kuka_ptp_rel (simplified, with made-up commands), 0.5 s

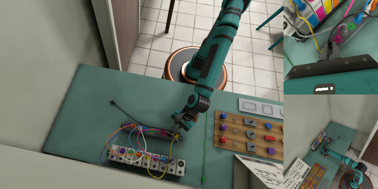R joints -13 1 113 -29 31 -137, 768 110 79, 64 -10 -76, -16 -99 0, 12. Camera 1043 87 1002, -35 -23 -91, -59 81 2

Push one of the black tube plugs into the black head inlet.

PTP_REL {A1 -0.08, A2 0.39, A3 0.53, A4 -0.82, A5 -0.76, A6 0.99}
GRIP(0.0)
